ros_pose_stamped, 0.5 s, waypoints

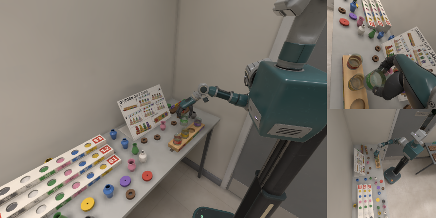R 360 -342 181, 1 1 -100, 93 36 1, 47, tips 15 15 124, 24 77 125, 5 76 125, -10 43 56, -22 42 51. Base. Camera 349 553 780, 15 -84 -53, -98 -19 3
pose: {position: {x: 0.3600, y: -0.3418, z: 0.1810}, orientation: {x: 0.567, y: 0.823, z: 0.006, w: 0.002}}
gripper: {position: 0.0470}
thumb: {thumb_x: 0.0154, thumb_y: 0.0148, thumb_z: 0.1245}
index: {index_x: 0.0236, index_y: 0.0772, index_z: 0.1254}
middle: {middle_x: 0.0050, middle_y: 0.0764, middle_z: 0.1252}
ring: {ring_x: -0.0104, ring_y: 0.0430, ring_z: 0.0558}
little: {little_x: -0.0221, little_y: 0.0422, little_z: 0.0510}
base: {forward: 0.0000, left: 0.0000, turn_left: 0.000}

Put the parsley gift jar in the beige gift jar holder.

pose: {position: {x: 0.2993, y: -0.3906, z: 0.1222}, orientation: {x: 0.575, y: 0.818, z: 0.008, w: 0.000}}
gripper: {position: 0.0324}
thumb: {thumb_x: 0.0201, thumb_y: 0.0616, thumb_z: 0.1072}
index: {index_x: 0.0210, index_y: 0.0515, index_z: 0.1185}
middle: {middle_x: 0.0052, middle_y: 0.0530, middle_z: 0.1173}
ring: {ring_x: -0.0101, ring_y: 0.0424, ring_z: 0.0558}
little: {little_x: -0.0217, little_y: 0.0422, little_z: 0.0511}
base: {forward: 0.0002, left: 0.0000, turn_left: 0.000}
